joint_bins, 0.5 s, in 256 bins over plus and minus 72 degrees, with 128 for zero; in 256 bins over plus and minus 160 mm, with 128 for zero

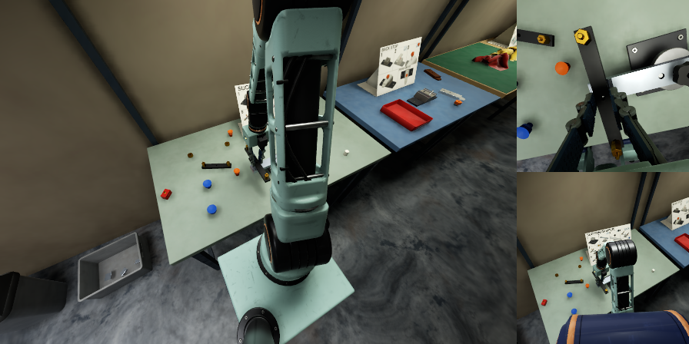R joints 18 23 1 123 2 34 -18, 408 -107 132, 0 3 -100, -1 -100 -3, 24. Torso joints 453. Base. Head -27 55. Camera -16 102 719, 51 -26 -82, -46 -89 0

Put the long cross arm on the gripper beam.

128 129 128 128 128 127 128 0 128 128 128 128 128 128
